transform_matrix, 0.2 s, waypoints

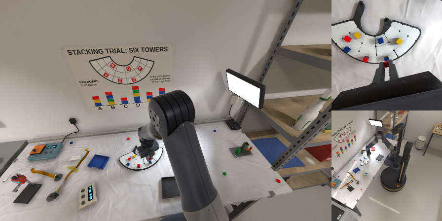R 462 178 66, 0 1 -100, 44 -90 0, 14. Base. Head -8 38. Camera 27 142 758, 78 -11 -62, -14 -99 0
matrix: 0.900 0.437 0.003 0.462 0.437 -0.900 0.006 0.178 0.005 -0.004 -1.000 0.066; gripper: 0.014
base: 0.000 0.000 0.000
head: -0.138 0.662

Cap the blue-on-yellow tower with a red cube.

matrix: 0.900 0.436 0.003 0.462 0.436 -0.900 0.006 0.178 0.005 -0.004 -1.000 0.050; gripper: 0.000
